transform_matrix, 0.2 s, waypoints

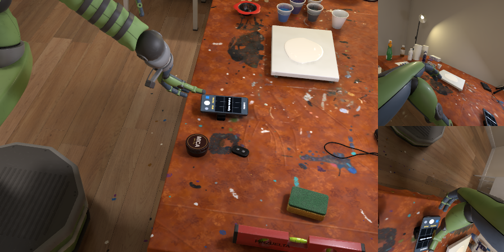R 731 88 94, 77 19 -61, -60 55 -58, 84, tips 15 -8 143, 23 91 144, 6 91 144. L 562 373 220, 70 -39 -60, -62 -75 -24, 118, tips 15 27 141, 23 -110 144, 6 -110 144. Camera 873 -955 953, -10 72 -69, 99 16 2
right matrix: -0.230 -0.599 0.767 0.731 -0.812 0.553 0.188 0.088 -0.537 -0.579 -0.613 0.094; gripper: 0.084; thumb: 0.015 -0.008 0.143; index: 0.023 0.091 0.144; middle: 0.006 0.091 0.144
left matrix: 0.354 -0.620 0.701 0.562 -0.534 -0.749 -0.393 0.373 0.768 -0.235 -0.596 0.220; gripper: 0.118; thumb: 0.015 0.027 0.141; index: 0.023 -0.110 0.144; middle: 0.006 -0.110 0.144

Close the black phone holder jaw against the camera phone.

right matrix: -0.642 -0.380 0.666 0.745 -0.407 0.905 0.124 0.079 -0.650 -0.191 -0.736 0.094; gripper: 0.085; thumb: 0.015 -0.010 0.143; index: 0.023 0.092 0.144; middle: 0.006 0.092 0.144
left matrix: 0.353 -0.620 0.701 0.562 -0.535 -0.748 -0.392 0.372 0.767 -0.237 -0.596 0.220
